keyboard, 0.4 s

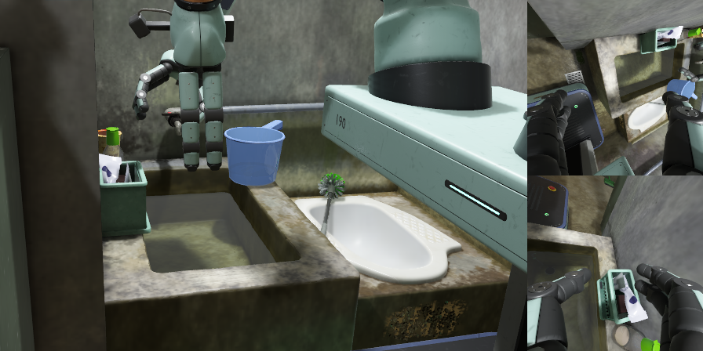R -193 288 1209, -22 64 -74, -92 -38 -6, 75, tips 0 -52 177, 15 45 178, -15 45 178. L -84 192 830, -2 91 42, -16 -42 89, 152, tips 0 92 177, 15 -91 178, -15 -91 178. Camera 526, 2 32 95, 100 -5 0

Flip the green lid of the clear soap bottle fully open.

R> a33 f39 w64 k15 e26 l9 x9 thumb 0 2 0 index 0 -2 0 middle 0 -3 0 L> a13 f34 w83 i8 e2 j1
